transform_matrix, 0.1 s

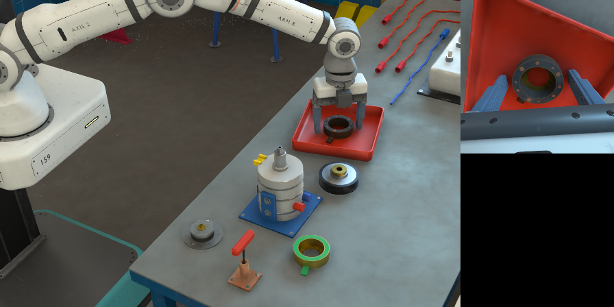R 670 387 20, -1 -1 -100, 79 61 -1, 86. Camera 1184 -835 971, -44 66 -61, 86 51 -6
matrix: -0.612 0.791 -0.006 0.670 0.791 0.612 -0.010 0.387 -0.004 -0.011 -1.000 0.020; gripper: 0.086

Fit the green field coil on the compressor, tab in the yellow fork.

matrix: -0.626 0.780 -0.006 0.670 0.780 0.626 -0.010 0.387 -0.004 -0.011 -1.000 0.049
